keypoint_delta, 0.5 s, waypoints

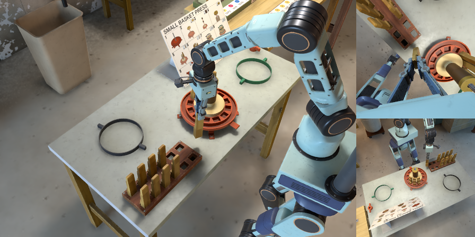R 75 958 850, -1 100 0, -39 0 92, 11. Base. Camera 1176, 0 76 65, 100 1 0

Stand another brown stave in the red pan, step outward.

R622477603487500508519500490
